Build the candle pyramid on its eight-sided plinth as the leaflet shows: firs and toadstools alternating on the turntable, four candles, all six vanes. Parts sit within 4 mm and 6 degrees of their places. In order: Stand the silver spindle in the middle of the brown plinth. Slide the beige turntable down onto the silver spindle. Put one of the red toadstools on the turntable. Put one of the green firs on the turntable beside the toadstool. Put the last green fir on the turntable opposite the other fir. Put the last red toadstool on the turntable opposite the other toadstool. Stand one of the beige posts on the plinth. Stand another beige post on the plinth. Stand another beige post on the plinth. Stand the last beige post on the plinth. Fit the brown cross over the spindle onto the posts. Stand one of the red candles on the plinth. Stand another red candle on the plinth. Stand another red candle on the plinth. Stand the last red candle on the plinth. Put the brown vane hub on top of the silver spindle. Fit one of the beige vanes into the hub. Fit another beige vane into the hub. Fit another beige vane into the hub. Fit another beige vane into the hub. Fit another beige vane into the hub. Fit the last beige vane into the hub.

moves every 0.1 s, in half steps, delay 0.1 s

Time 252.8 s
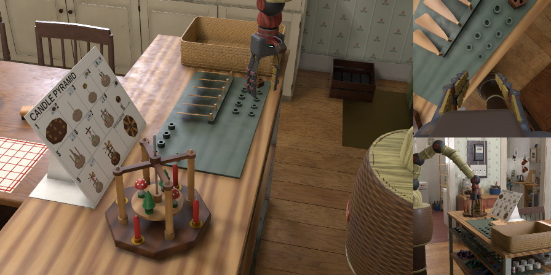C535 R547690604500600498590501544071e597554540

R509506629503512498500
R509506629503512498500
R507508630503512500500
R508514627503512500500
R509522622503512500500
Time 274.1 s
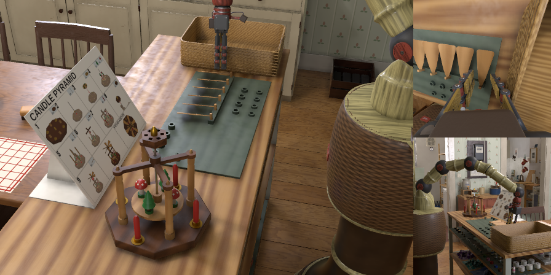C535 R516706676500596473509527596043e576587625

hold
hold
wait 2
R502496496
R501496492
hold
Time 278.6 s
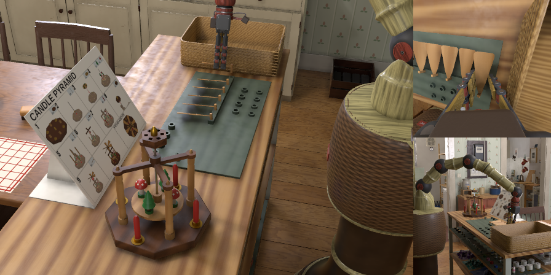C535 R516705675494597475508525596031e578583624

hold
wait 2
R502484496
R502472496
R500450486500496500500
R497436468500490500500
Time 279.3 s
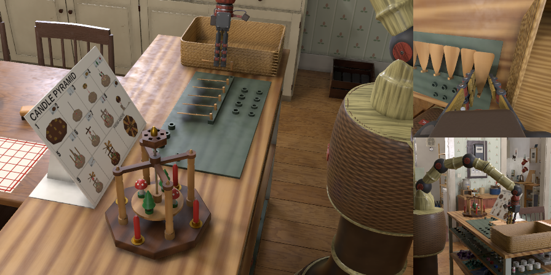C535 R516702675494597475507525596031e579582623

R491428440500480500500
R486432412500472500500
R483444394500464500500
R482454385499462498500
R482464382499460498500
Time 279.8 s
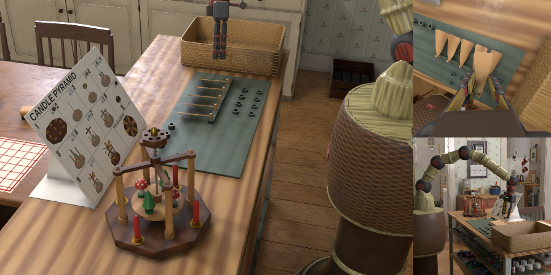C535 R512686655500597475484524596031e579567611

R480464384499460498500
R480464384497460500500
R480464384497460500500
R482464382498460501500
R479464382500462500500
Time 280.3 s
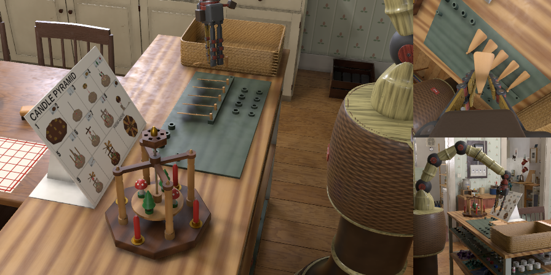C535 R507677624509597477451525583031e577557593

R479464382500462500500
R480464384499460498500
R480464384497460500500
R480464384497460500500
R482464385498462501500
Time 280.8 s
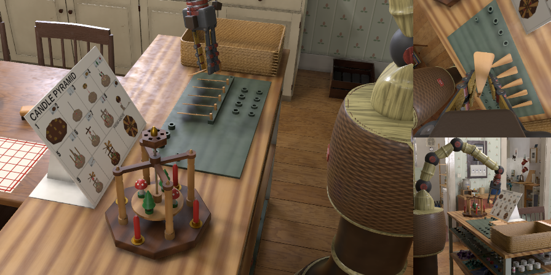C535 R502669592517597483424525560031e577550575

R483464387498462501500
R481466388497462500500
R480464386497460500500
R480466386498460501500
R481464388500462500500
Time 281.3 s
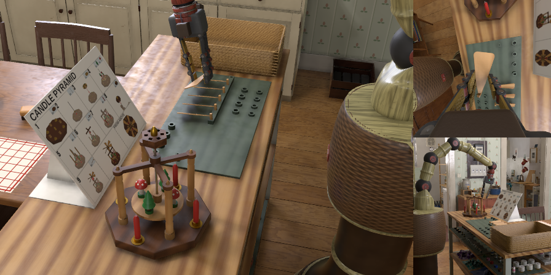C535 R496660561523597490407525529031e575547559

R482464390500462500500
R481464388497462500500
R481466388497462500500
R481466388498460501500
R481464388498460501500
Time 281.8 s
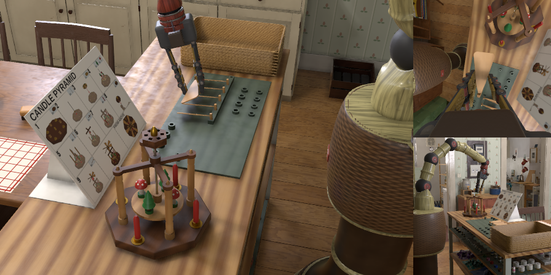C535 R491651530525597499403525494031e573547544

R483464387497462500500
R481466388497462500500
R482466390498462501500
R482466390498462501500
R481464388498460501500
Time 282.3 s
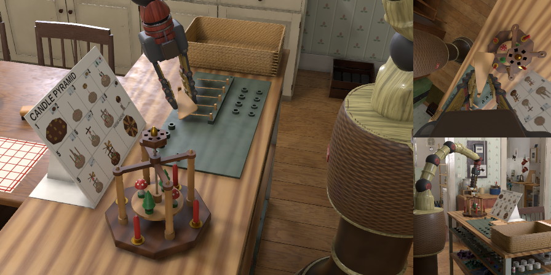C535 R486643502524597507411525463031e568552528

R481470388500460500500
R482480392500462500500
R485498407498468501500
R490514428498476501500
R495526459497484500500
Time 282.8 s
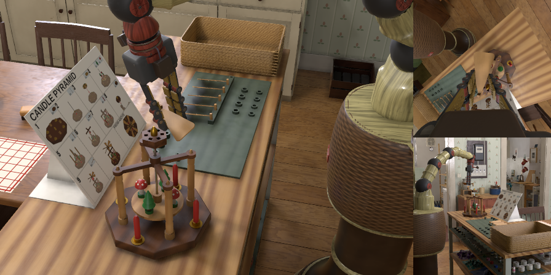C535 R481638472520597516429525434031e561564511

R499530481497492500500
R500520497498498501500
R504508502
hold
hold
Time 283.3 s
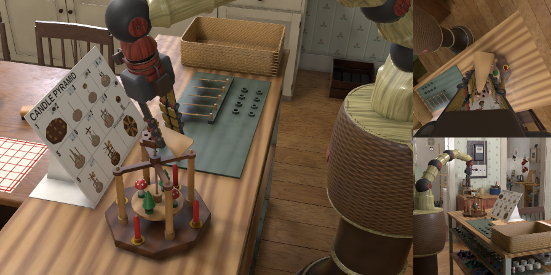C535 R480644466519597516434525429031e559569506

hold
hold
hold
hold
R505496504
R506496508
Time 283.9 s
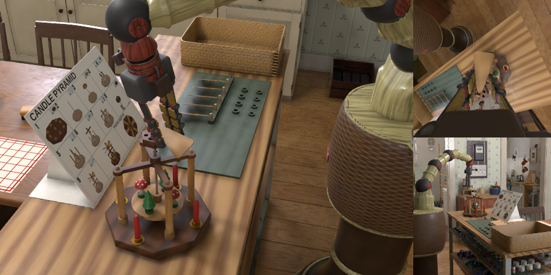C535 R480644466519597516434525429031e559569506

R506498508
hold
hold
R504496502
hold
hold
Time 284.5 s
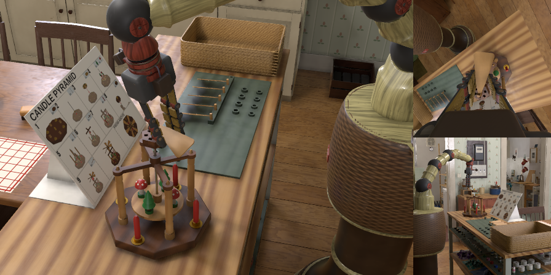C535 R480645467519597516434525429031e560569507

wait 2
R505500511
R507506520498498501500
R507508517
R506506508
R504506502
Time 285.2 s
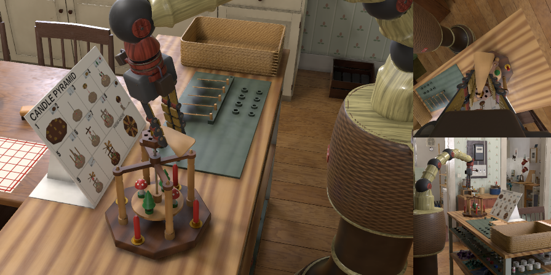C535 R480646469519597516435524428031e561566509

R503506500
R503504500
R504504502
R505504504
R504504502
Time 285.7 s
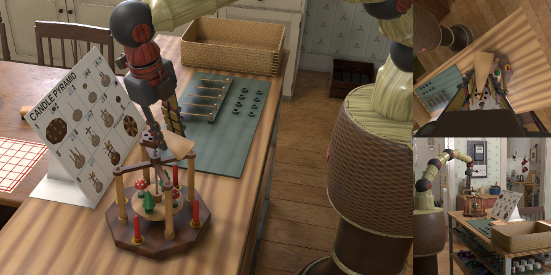C535 R480649469518597516435524428031e560567508

hold
hold
hold
hold
hold
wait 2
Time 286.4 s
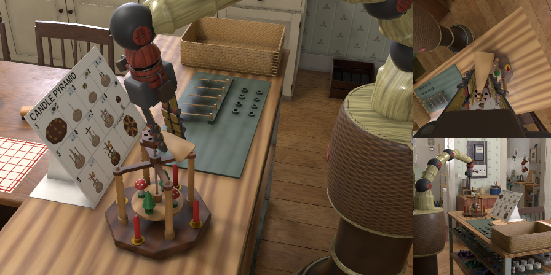C535 R480649469518597516435524428031e560567508

R504502502503500500500
R504508499504500502500
R505512497505500504500
R504508499505500504513
R504502502502500503500
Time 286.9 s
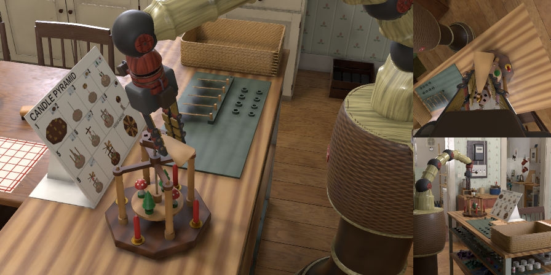C535 R481652468517597519434525429031e560568507

hold
hold
hold
hold
hold
